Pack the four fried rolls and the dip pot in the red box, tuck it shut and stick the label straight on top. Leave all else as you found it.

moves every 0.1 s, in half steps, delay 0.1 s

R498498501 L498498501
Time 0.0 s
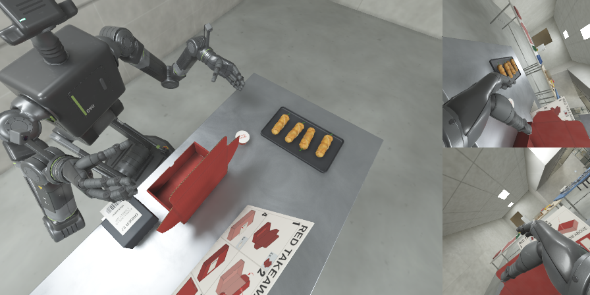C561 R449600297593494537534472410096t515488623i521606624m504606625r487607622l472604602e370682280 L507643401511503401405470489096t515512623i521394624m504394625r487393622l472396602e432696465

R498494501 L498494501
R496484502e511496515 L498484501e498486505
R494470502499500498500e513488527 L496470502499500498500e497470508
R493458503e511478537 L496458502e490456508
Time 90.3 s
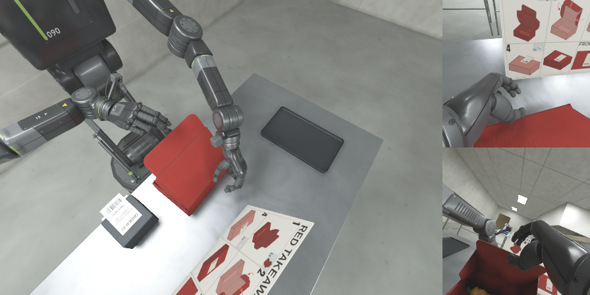C561 R458623335579558482549421462027t515526624i524569626m506568625r490540566l478539559e351604299 L501665308452579463419476554033t515477625i523430626m506430625r490459566l479461560e470603408

R508514494497500499500i500494500 L492506508t500494499
R517526489497500497500t500504500i500494500m500495500 L489510511t500494500i500507500m500506500
R524534484497500497500t500504500i500494500m500495500 L489512511t500495500i500507500m500506500
R523534482498500496500i500494500m500495500 L490510508i500507499m500506499
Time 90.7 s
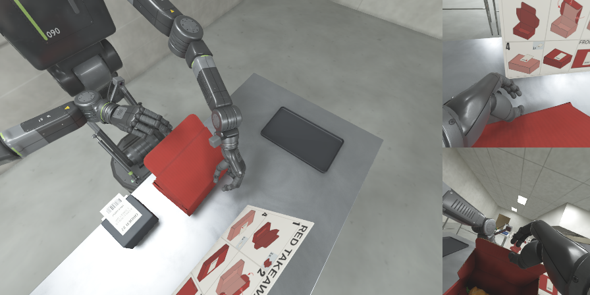C561 R461626333580557481548420463016t515531624i524561626m506562625r490540566l478539559e352606300 L500667309452579463419476554019t515470624i523438626m506435626r490459566l479461560e471604410

R518526486t500504500i500493499m500495500 L490510508t500495500i500507500m500506500
R508516492499500498500t500504500i500493499m500495500 L489510509t500495500i500506500m500506500
Rt500504500i500494500m500495500e504496498 L489510509t500495500i500506500m500505500
Rt500504500i500501500m500495500 L492506508t500495499m500506499
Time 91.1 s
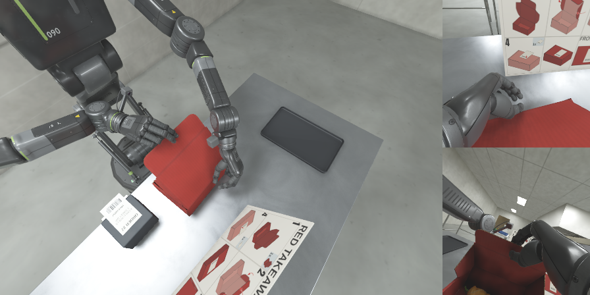C561 R464631330581555481547419464004t515535624i524554625m506556625r490540566l478539559e352608301 L498670310452579463419476554005t515464625i524446626m506443626r490459566l479461560e472606412

Rt500504500i500502500m500495500 Lt500495500m500506500
R501498502t500503499i499496499m500499499 Lt500495500
Rt501512495i498490497m500495496r500500499l501500499
Rt503522491i497485495m499490494r500500497l501500497 Lt500494498i499504498m500503498r500500499
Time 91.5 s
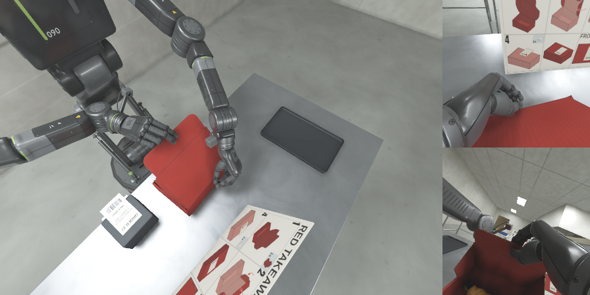C561 R464631331581555481547419464000t515538624i524553626m506552625r490540566l478539559e353607301 L498670311452580463419476554000t515459625i524449626m506449626r490459566l479461560e472606413

Rt503526488i496486494m499489494 Lt501488495i498507497m500506496r500500497l500500498
Rr500500497l501500497 Lt501490496i499505498m500505497l501500497
Rt503526488i495485494r500500497l501501498 Lt500497499i500502500m500502500r500500497
R499496503m498490494l501501498 Lr500500497l501500497
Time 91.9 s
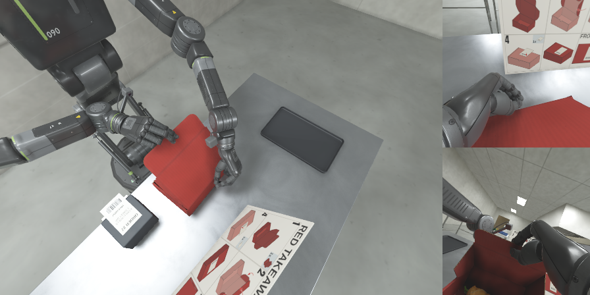C561 R464631330581555481547419464000t515539624i523551626m508551624r490540562l479539556e353607301 L498670311452579463419476554000t515457624i524450625m507450625r490459564l479461557e472606413

Rr500500497l500500498 L499496503r500500497
Lt500497499i499502499m500501499r500499498l500499499
Ri493487494m497491495r500501497l500500498 Lt500497499r500499500
hold
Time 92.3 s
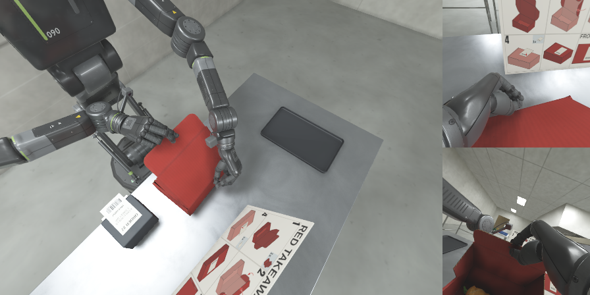C561 R464631330581556481547419463000t516538624i527550625m508550624r490540559l479539553e353607301 L498670311452579463419476554000t515459624i524450626m506450625r490459561l479460555e472606413

Lt500496499m500502499
R497498503497498499500r499501499l500501499
R497500503495498493500 Lr500500499
R495504504491500489500
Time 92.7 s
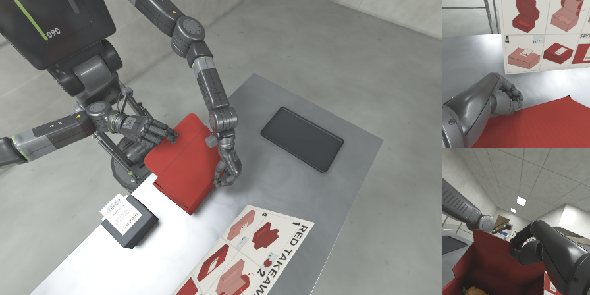C561 R464631331581555481546419464000t516539624i528550625m507550624r490541557l479540552e353608301 L498670311452579463419476554000t515458624i524450626m507450625r490459561l479460555e472606413

R494508507486500482500i492486493m498491495r500501499l500501499
R492510508480500478500
R490512508478498472500
R490514506476498469500e506528519
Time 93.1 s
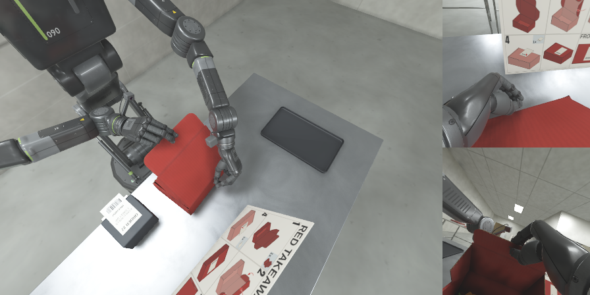C561 R463632332587543476536411472000t516539624i525551626m505550624r490542556l478542551e352613304 L498670311452579463419476554000t515458624i524449626m507450625r490459561l479460555e472606413

R492514506476498469500e512526519
R492518506476500469500t504526488i495483493r500501500e517526521
R494522507478500472500
R494528507481500475500 L499496503
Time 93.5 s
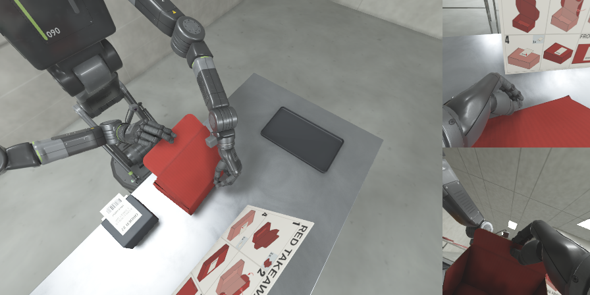C561 R462634332594521472518402487000t515540624i522552626m505550624r490543556l478542551e354618308 L497670311452579463419476554000t515458624i524449626m507450625r490459561l479460555e472606413

R496532506483500479500
R497538503485500480500
R504544498487500484500
R510546494489500485500
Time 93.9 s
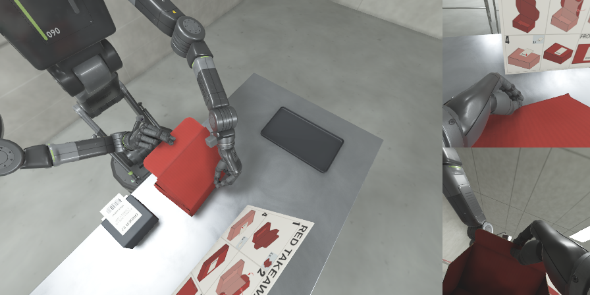C561 R461641333596502471502400499000t515540623i521551626m505551624r490543556l478542551e358623313 L498670311452580463419476554000t516457624i524449626m507449625r490459561l479460555e472606413

R513542490491500489500t504524488 Lt501492497i498506498m499505498r500500501
R512534493492500492500 Lt502483492i497511496m498509495r499500500l500500499
R508520494 Lt503478489i496513494m498511493r499499498l500499498
Lt502481490i497513494r500500497
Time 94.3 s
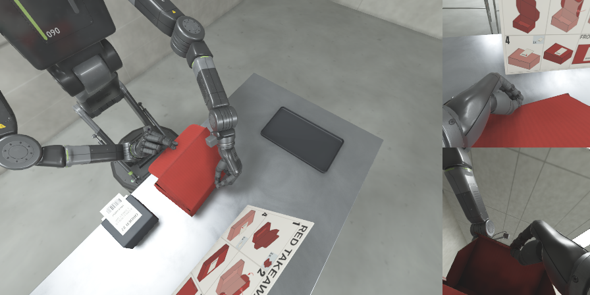C561 R462646332596493472494400504000t514539624i520550626m505553625r490543556l478542551e362627318 L498670311452579463419476554000t516454623i524448626m505451625r490459561l479460555e472606412

Lt501490495i498510496m501505498r500499497l500499498
Lt502487493i497515494m502506497r500499497l500499498
Lt503483490i494516493m502509495l500499498
Rt504526488i499485493m500488494 Li493514494r500499498
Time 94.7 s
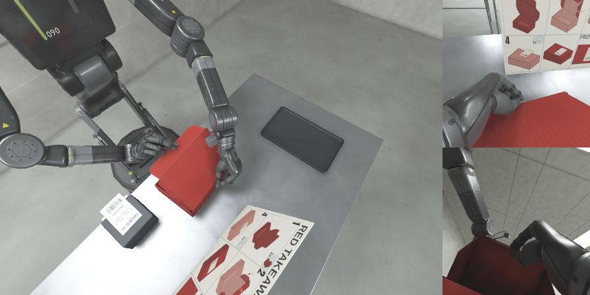C561 R462646332596493472494400504000t514539624i520550626m505553625r490543556l478542551e362627318 L498670311452579463419476554000t516450621i526453624m504453623r490458557l478458552e472606412

Rt503521491i499487494m500490495 Lt502485492i494510495m501509495l500500499
R504498498505500507500t501508497i500495498m500496498 Lt502487495i495509496m501508496
R504490498506500508500t501500500i500501500m501500500 Lt502489495m501507496
R504482500509498511500t501499500m500501500 Lt502490496i496508496m501506497
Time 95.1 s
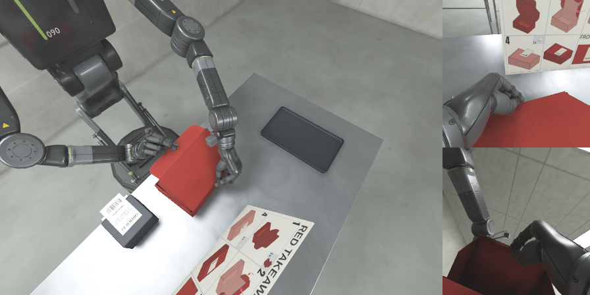C561 R462646332596496472496400503000t513538624i521551626m505553624r490543556l478542551e361627317 L498670311452579463419476554000t515449621i525452625m504453623r490457556l478458551e472606412

R503478503509498511500t500499500i499502500m500502500 Lt502491496
R502476504509498511500t500498500i499502500m500503500 Lt502492496i496509496
R498476505506498510500t500495500i499505500m500506500r500500501l500500501 Lt501498500i497506498m501503499r499499498l500499499
R492478508510498513500t501489500i501515500m500512500r500498503l500499504 L499492503t499507502i500499501m501499501
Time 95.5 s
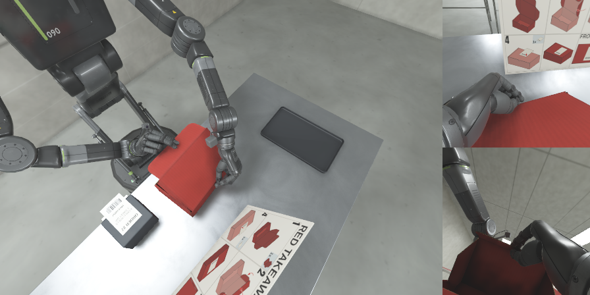C561 R463643333596503473503400498004t514536624i520554626m505556624r490543556l478542551e359624313 L497670311452579463419476554000t515449621i524452625m505453624r490457556l478458551e472606413

R486482512512498519500t501485501i502520499m501515501r500499503l500499503e477478475 L500488500t499507501i500499500m501498501r500500501l501501501
R475484519519500525500t501486501i503517499m501514501r500498506l501498505 L502484499t498508501i501499500m500498501r500502505l501502504
R469482524521500530500t501493500i503508499r500500504l500500503 L500484500t498506501r500502506l501502505
R465482525524500531500i502502500r500500504l500500503 L498484501t497505501
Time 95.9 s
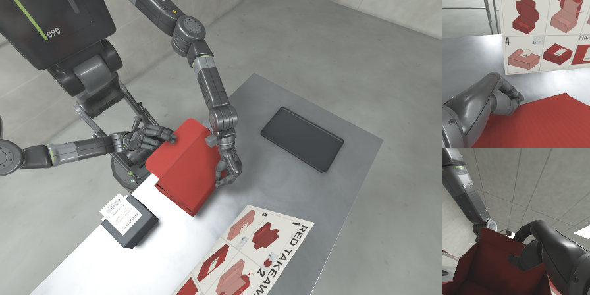C561 R460641335595518474516402489038t515520625i522574625m506573625r490541562l478540556e352620309 L498669310452579463419476554000t515452621i525452625m505453624r490458558l478459553e472605413

R465482525525500533500r500500502l500500502 L498482501i501497501m499497502
R471486523525500533500r500500502e472480479 L498482501500498500500t497505501
R477488518526500530500t500499500e482478482 L496482502t497506500i502497501e509488507
R485490515529500529500r500499501l501500501e492480486 L494482502499498498500t496506501i502497501
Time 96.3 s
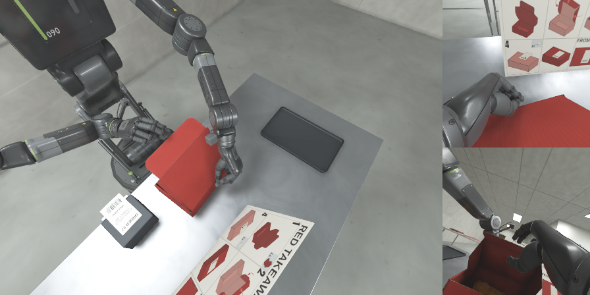C561 R454639339588543479537411473040t515520624i523575625m506575625r490541565l478540558e346616305 L498666310452579463419476553000t515452620i525452625m504453624r490459561l478460555e474604414

R492492512530502526500r500499501e496484491 L494480502499498498500t496506501
R495494513532502526500e501484491 L493482503499496498500
R496494510532502526500l500499501e505482491 L489482505497496499500t496505501m499496502
R495494509532502526500e506480489 L488482503497496497500
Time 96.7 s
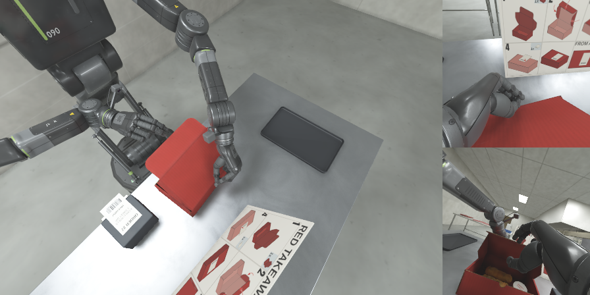C561 R451639342578562491552428454040t515519624i523575625m506575625r490540566l479539559e346613303 L496662310454580461417477552000t515453619i527449626m504454624r490459561l478460555e476602416

R497494508532502526500e510478487 L486484504497496497500
R495494509532502526500 L488484503499496498500m500496502
R496496510532502526500 L486484504499496498500i499501500
R495496509532504526500 L488482503499496498500i498501500
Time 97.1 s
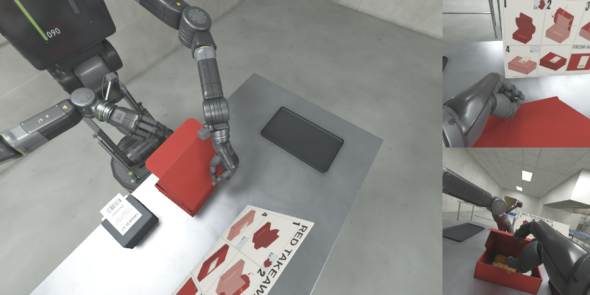C561 R450638344566575505562450440040t515519624i523575625m506575625r490540566l478539560e348609301 L494660310456580459416479550000t513456620i527449626m504449626r490459561l478460555e478601419

R498496510532504526500 L486484504498496496500t498500500i498502500m500501500
R498496510532502526500e515468489 L486484504499496498500t499493497i497505498m500504498r500500499l501500499
R498496510533502527500 L486486504499496498500t500488495i497507497m500507496r500500498l501499498
R496496506533502527500 L488486503497496499500t499496498i499503499m500503498r500499497
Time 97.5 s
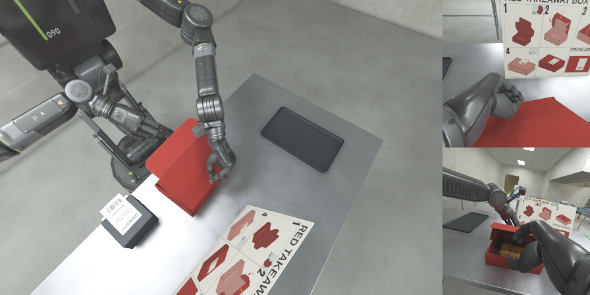C561 R449638346552583521567475430040t515519624i523575625m506575625r490540566l478539560e350604299 L492657310459580457414481547000t512455620i524453625m503450626r490458560l479460554e479600420

R495498509532502526500 L490490502t499503501i500499501m501500500l500499498
R495498509530502524500 L491490504499496498500l500500499
R497498508529502523500 L491488504t499502501r500500501l500501501
R496496506523502519500 L493490503499498498500r500501502
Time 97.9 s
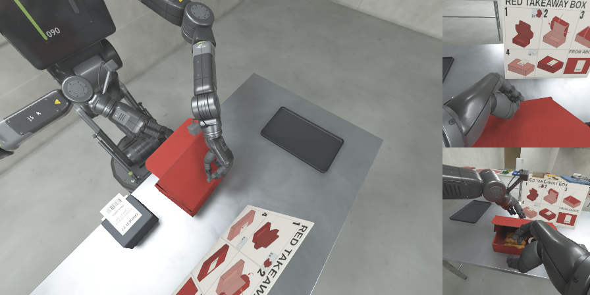C561 R448638348541584535568498427040t515519624i523575625m506575625r490540566l478539560e352600298 L491656311460581456413482546000t512457620i524452625m504449626r490458558l478459553e480600421

R498496505516502513500
R497498503508500508500 Ll501500501
R499498503
hold
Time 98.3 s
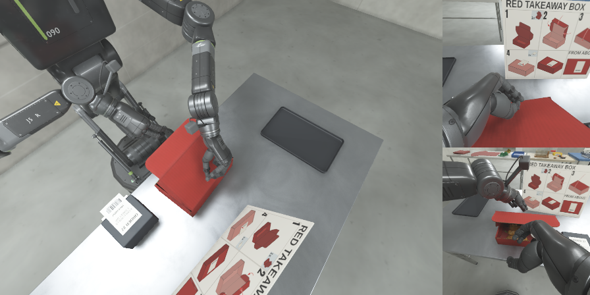C561 R448638349534583543567510427040t515519624i523575625m506575625r490540566l478539560e352599297 L490655311461581456413483545000t512457620i524452625m504449626r490459560l479460554e480600422

Li499500500
Lm500501499
Lt499500500
hold
R498500501
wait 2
Lr500500501
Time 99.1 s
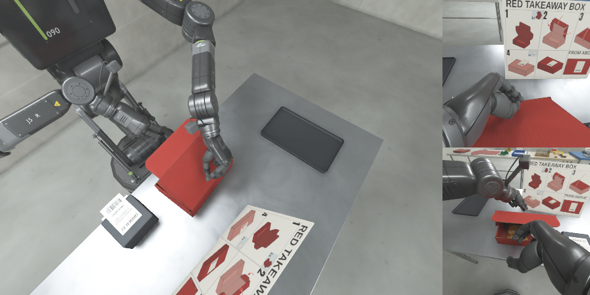C561 R448638348534584543567510427040t515519624i523575625m506575625r490540566l478539560e352599297 L490655311461581456413483545000t512457620i523452625m504449626r490459561l479460555e480600422

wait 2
R502500499e504494498 L493500505
R503502497 L490504506
R504504494 L486508508
R502504495 L486506508
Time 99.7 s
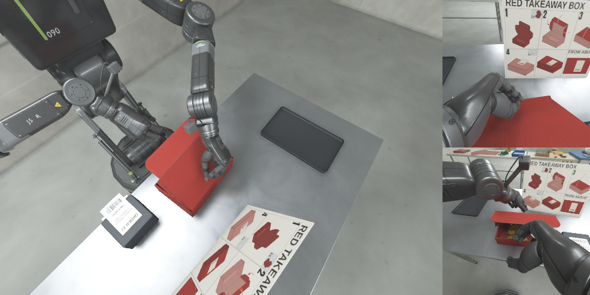C561 R449639348534584543567510427040t515519624i523575625m506575625r490540566l478539560e352598297 L489656311461581456413483545000t512457620i523452625m504449626r490459561l479460555e480600422

R502504495 L486506508
R502502495 L486506508
R502502495 L485508506i500504499m500502500
R502506495 L483508507
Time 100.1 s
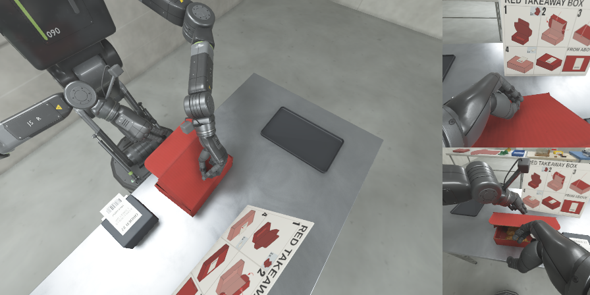C561 R449640346534584543567510427040t515519624i523575625m506574625r490540566l478539560e352599297 L487657312461581455413483545000t512457620i523452625m504449626r490459561l479460555e480602424

R504528494 Li500503499
R506550493m501502500 L489508505t499500501m501503499
R513556490500498500500
R518546486m501505500 Lt500496499i499503499m500506497
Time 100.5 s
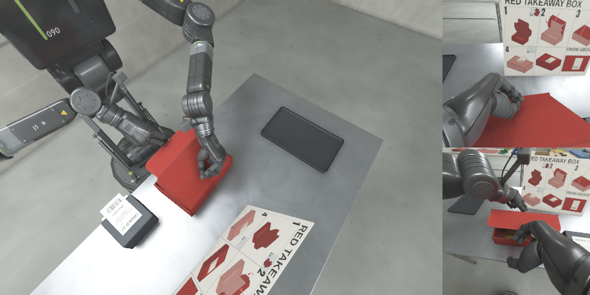C561 R450648345534584543567510427038t515519624i523575625m506571625r490540566l478539560e351603298 L486657313462581455412484545000t511457621i524454624m505447627r490459561l479460555e481602424

R522536484e509510507 Lt500499500i500501500m500505498
R522534484500500500500m501506501e510506504 L490510502t501496499i499502499m500506497
R524530484 Lt502496499l500500501
R525526483m500505501 Lt502495500
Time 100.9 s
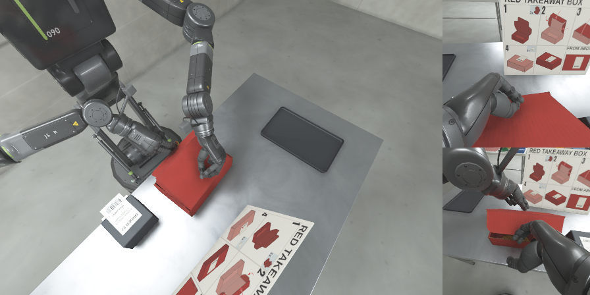C561 R454655342534584543568511427040t515519624i523575625m507574625r490540566l478539560e353604300 L486658313461581455412483545000t511457621i523456623m505448626r490459561l479460555e480602424

R521520487 Lt503494500i500498501
R511516491 L494502502t503493499m501506497r500500499l500500499
R507514495 L493502503t504492498i499499500
R507514495 L494502502t503496498i499500499m501505497r500499497l500499498
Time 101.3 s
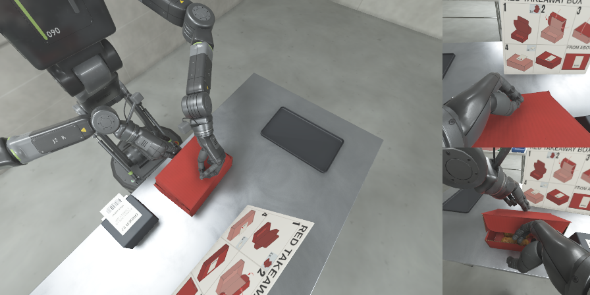C561 R457658340534584543568510427041t515519624i523575625m507576625r490540566l478539560e355606301 L485658313461581455413483545000t512455622i523452625m506447627r490459560l478460555e480602424

Lt502501500i500499500m500504498e501496497
R502504499m499501500 Lr500500499l501500500
Lr500501501
L496502502r500501502
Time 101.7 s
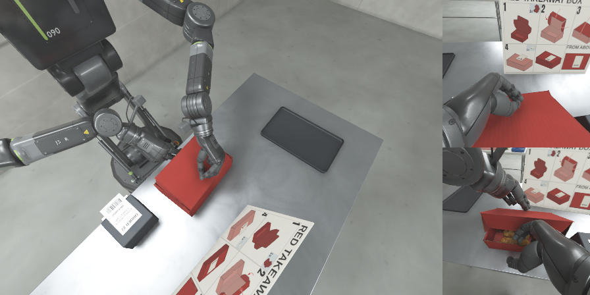C561 R458660340534584543568510427041t515519624i523575625m506576625r490540566l478539560e355607301 L485658313461581455413483545000t513456622i523451625m506447626r490459559l479459554e481602424

hold
R497504503m500500501 L494504502l500500501
R493514509500502500500m500499500 L491506504500502500500
R490522513500504500500 L490508506m499504499
R490520513 L488508507
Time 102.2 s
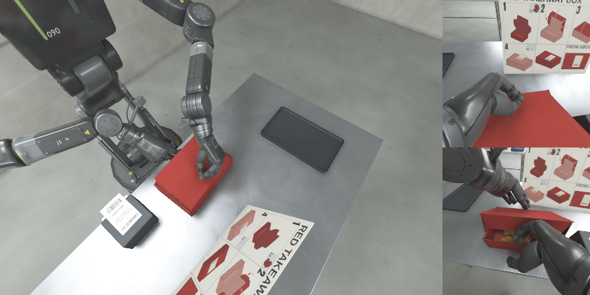C561 R457662341534584543567510426040t515519624i523575625m506575626r490540566l478539560e354609302 L485659313461581455413483546000t512455622i523451625m506446627r490459560l478460555e481602425

R490516508 L490508506m500504498
R492514508m501501500 L490510506
R492514506 L490512506
R492512506 L489512505
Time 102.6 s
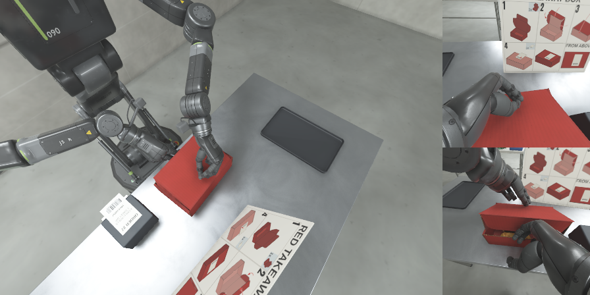C561 R456665342535584542566510426040t515519624i523575625m506574625r490540566l478539560e353611303 L484660314461580455413483546000t513455622i523451625m506446627r490459560l478460555e481603425

R490510508 L490512506t502501500
R489508509 L490514506
R482504508e490498498 L490514506
R472498505 L490516506m499505498
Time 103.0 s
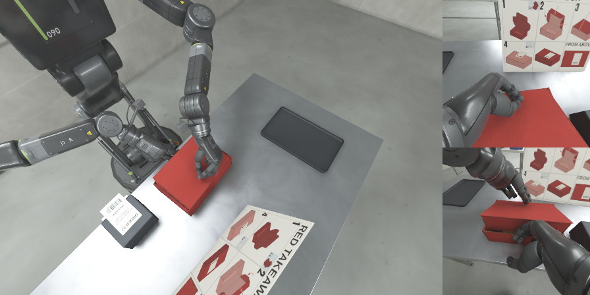C561 R453668344535584543566510426040t515519624i523575625m506574625r490540566l478539560e352612303 L483661314461580455413484546000t513456622i523451625m506446626r490459560l478460555e481604426

R465492504 L490516506
R461492505 L490516506
R460484497 L493512505m500504499
R456472484 L493512505
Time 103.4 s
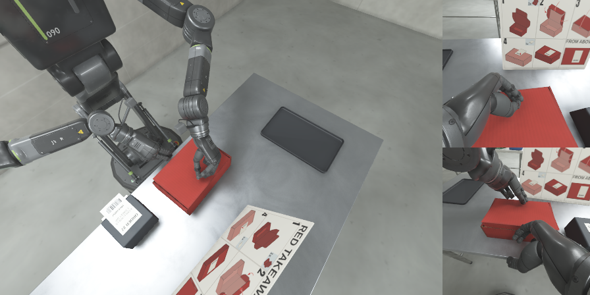C561 R447666344535584542566510426041t515519624i523575625m507575626r490540566l478539560e346611302 L482663315461581455413483546000t513456622i523451625m505448626r490459560l478460555e480605426

R456460468m500499500 L493512505
R453456461e446454475 L493512505
R464464470 L495510504m500503499
R478478483
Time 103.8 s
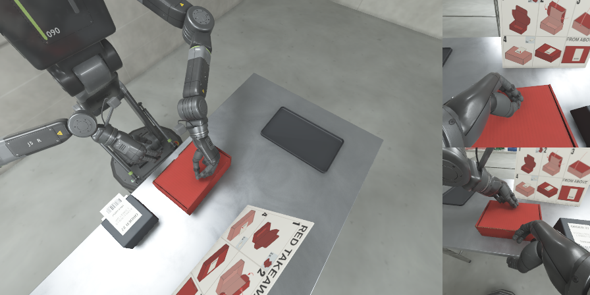C561 R438659337535584542566510426040t515519624i523575625m507574625r490540566l478539560e337604298 L481664315461580455413483546000t513457622i523451625m506449626r490459560l478460555e480606426

hold
Lm500502499
hold
Rt500502500i500498500m500497500 L499504503
R496486500497500499500t500504500i500492500m500495500 L499492503
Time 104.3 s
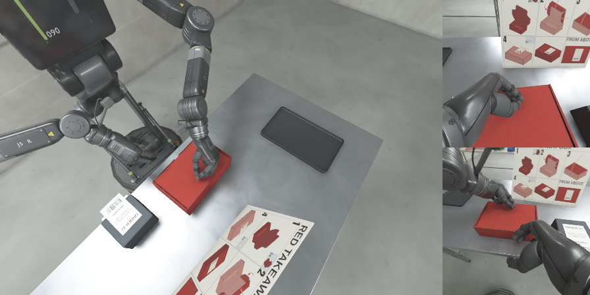C561 R438658337535584543566510426040t515519624i523575625m507574625r490540566l478539560e336603297 L481665315461580455413483546000t513457622i523451625m506449625r490459560l478460555e480606426

R491476493493500499500t500504500i500496500m500495500 L500474504
R477476481483500496500t500504500i500496500m500494500 L506450515500504500500t502500499
R462490470474500496500t500503500i500496500 L517432530499506498500e530462535
R450498462465500495500t500503500 L530438557496510495500e539460562
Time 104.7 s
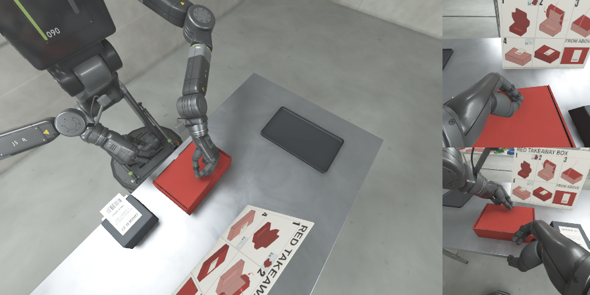C561 R435655334536586537566504425029t515524624i523569625m507567626r490540566l478539560e331602297 L482659317460581456414483547000t513457622i523451625m506448626r490459560l478460555e483602429

R446502458462500492500t500504500 L542456580495514493500
R445504456459500491500t500501500i501500500m500499500 L551472596495518493500
R445508456460500493500t500505499i500498500m500497499r500500499l500501499e441492509 L553478597493520494500
R444510454460500493500t499500500i500501500m500499500r500500501e444490510 L554484599492520492500t502499500i500501500
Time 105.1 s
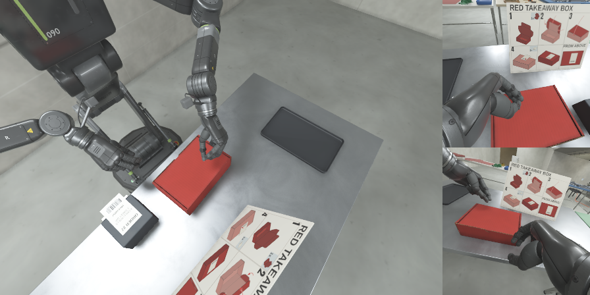C561 R424656323541591512566480428023t515527624i524565625m507565625r490540566l478539560e320601298 L491651334459581458419489557000t513458621i523451625m506449626r490459560l478460555e489596447

R444512454460500493500t500504499i500498499m500498499r500500499 L553488597492520492500
R442516455462500492500t500500501i500501500m500502500r500500501l501500501 L554492599495518493500
R444516454460500493500 L553494597495518493500
R444520454460500493500i500501501 L550498594495518493500m500503499
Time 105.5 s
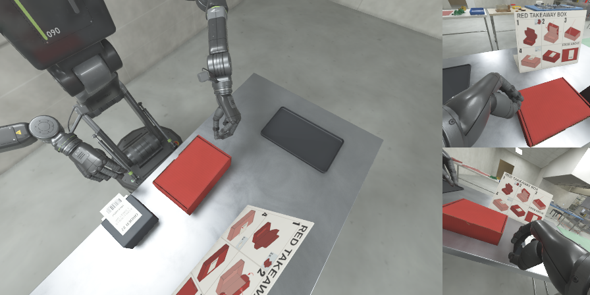C561 R413659313545588489565459436021t515529624i524565625m507565625r490540566l479539560e309599301 L501649352458581460425495567000t514458622i524451625m506449626r490459560l478460555e490592464

R444522454460502493500 L545500583495516493500t502498500
R447522457464500491500 L535500563496512495500e492494549
R453520459466500492500 L522500543497510497500e495494530
R463516468474500494500 L511500521e497498514
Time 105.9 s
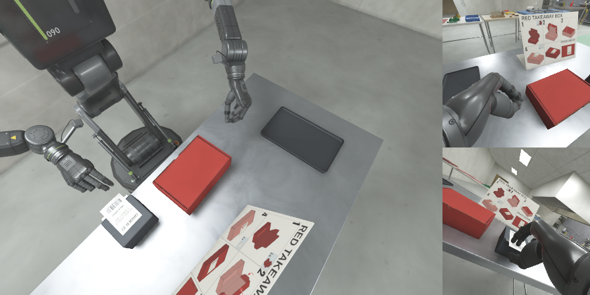C561 R405662305549582470562443447022t515529625i524566626m507566625r490540566l479539560e302599304 L508650365458582461431499572000t514458622i524451625m506449626r490459560l478460555e489590474

R476510478481500495500 L504500509
R486504488490500498500
hold
hold
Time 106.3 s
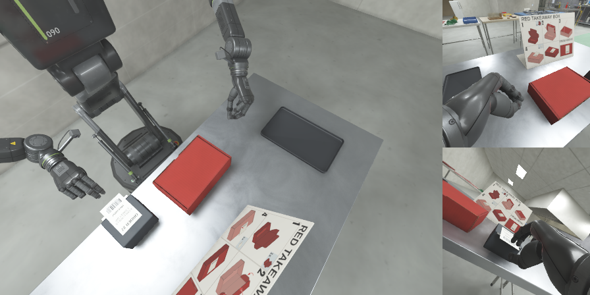C561 R400664300551577461561436453022t515529625i524566626m507566625r490540566l479539560e301599305 L509650367457582461432500574000t514458622i524451625m506449626r490459560l478460555e489590475

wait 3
L499498498
L499500498
hold
hold
